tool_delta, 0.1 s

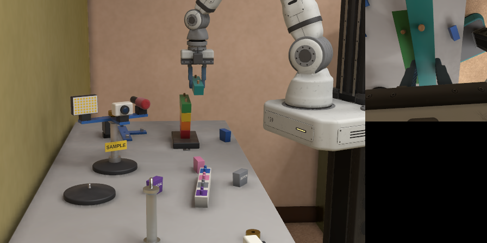R 50 324 1973, 1 100 0, 100 -1 5, 31. Base. Camera 533, 0 22 97, 100 0 0

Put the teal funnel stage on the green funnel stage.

R500498500500500500469 B500500500
